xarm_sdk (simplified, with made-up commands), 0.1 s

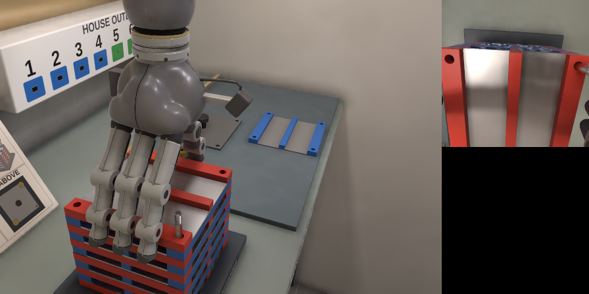R 546 238 158, -1 3 -100, -25 97 3, 152, tips 0 -101 170, 30 99 173, 0 99 173, -30 99 174. Base. Camera 270 530 462, 47 -72 -51, -82 -57 4
arm.set_servo_cartesian([546.2, 238.5, 158.4, 178.4, 0.0, -165.5])
arm.set_gripper_position(850)
arm.move_thumb(0.0, -101.3, 170.5)
arm.move_index(30.3, 99.1, 173.4)
arm.move_middle(0.0, 98.7, 173.3)
arm.move_ring(-30.3, 98.8, 173.6)
base.move(0.0, 0.0, 0.0)

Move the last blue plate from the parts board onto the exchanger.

arm.set_servo_cartesian([546.3, 238.6, 164.3, 178.4, 0.0, -165.5])
arm.move_thumb(0.0, -101.0, 170.7)
arm.move_index(30.3, 99.6, 172.8)
arm.move_middle(0.0, 99.3, 172.6)
arm.move_ring(-30.3, 99.3, 173.0)
